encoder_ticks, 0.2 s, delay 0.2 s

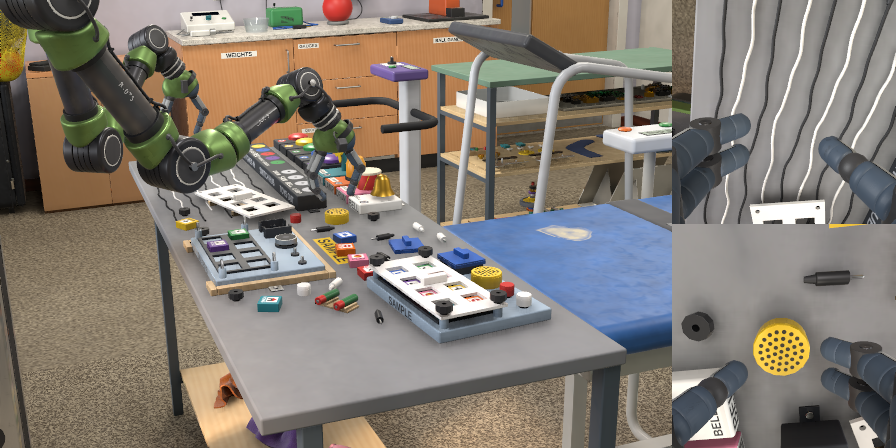R joints -31 28 83 -20 -76 -151, 619 62 870, 0 -1 -100, -100 -1 0, 49, tips 0 -34 145, 12 33 147, -12 33 147. L joints 55 10 121 28 -100 146, 377 547 930, 0 0 -100, 99 14 0, 46, tips 0 32 145, 12 -31 147, -12 -31 147. Torso joints 577. Base. Camera 69 -1721 1387, 28 91 -30, 95 -30 -3
1694,2372,2988,1825,1181,329,49,0,-34,145,12,33,147,-12,33,147,2669,2165,3427,2370,910,3713,46,0,32,145,12,-31,147,-12,-31,147,577,0,0,2048

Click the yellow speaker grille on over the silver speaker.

1693,2375,2962,1822,1207,340,50,0,-33,145,12,34,147,-12,34,147,2669,2165,3427,2370,910,3713,46,0,32,145,12,-31,147,-12,-31,147,577,0,0,2048
